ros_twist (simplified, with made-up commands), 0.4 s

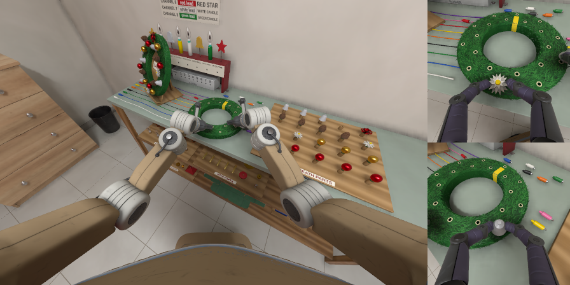R 622 -110 67, 69 13 -71, 18 -98 0, 15, tips 0 -15 145, 0 17 146. L 604 55 61, 69 -17 -71, -24 -97 0, 28, tips 0 21 145, 0 -23 146. Base. Head 0 50. Camera 101 0 541, 64 0 -77, 0 -100 0

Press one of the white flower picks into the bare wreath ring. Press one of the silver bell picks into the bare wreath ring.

right_twist: {linear: {x: -0.002, y: 0.000, z: -0.026}, angular: {x: 0.00, y: 0.00, z: 0.00}}
right_gripper: {position: 0.001}
right_thumb: {thumb_x: 0.000, thumb_y: 0.000, thumb_z: 0.000}
right_index: {index_x: 0.000, index_y: 0.000, index_z: 0.000}
left_twist: {linear: {x: -0.001, y: 0.000, z: -0.026}, angular: {x: 0.00, y: 0.00, z: 0.00}}
left_gripper: {position: 0.013}
left_thumb: {thumb_x: 0.000, thumb_y: 0.000, thumb_z: 0.000}
left_index: {index_x: 0.000, index_y: 0.000, index_z: 0.000}
cmd_vel: {linear: {x: 0.000, y: 0.000}, angular: {z: 0.000}}
head: {pan: 0.00, tilt: 0.00}
